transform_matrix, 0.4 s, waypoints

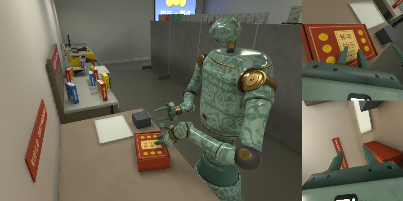R 411 -132 162, 98 -5 -21, -21 1 -98, 60. L 450 56 109, 52 -57 -63, -55 -80 26, 29. Base. Camera 642 878 742, -17 -89 -42, -98 19 -1
right matrix: -0.055 -0.206 0.977 0.411 -0.999 0.013 -0.053 -0.132 -0.002 -0.978 -0.207 0.162; gripper: 0.060
left matrix: 0.651 -0.549 0.524 0.450 -0.213 -0.795 -0.568 0.056 0.728 0.258 -0.635 0.109; gripper: 0.029
base: 0.000 0.000 0.000

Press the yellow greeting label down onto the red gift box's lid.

right matrix: -0.055 -0.206 0.977 0.411 -0.998 0.013 -0.053 -0.132 -0.001 -0.978 -0.207 0.162
left matrix: 0.655 -0.547 0.521 0.466 -0.215 -0.796 -0.566 0.144 0.724 0.258 -0.639 0.141; gripper: 0.065
